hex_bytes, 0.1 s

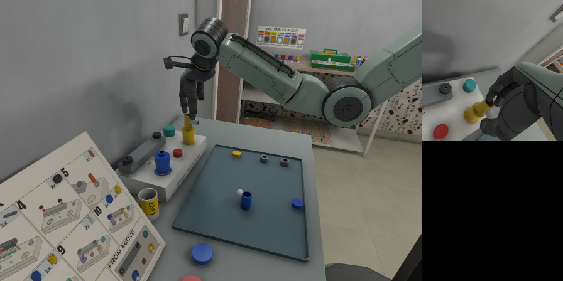R -54 307 737, 0 100 0, -28 0 96, 35, tips 20 29 148, 31 83 150, 8 83 149, -13 48 80. Base. Camera 1291, 2 49 87, 100 -4 0

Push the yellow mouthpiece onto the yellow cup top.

80980881D800800800B30800800800800800800800800800800800800800800800
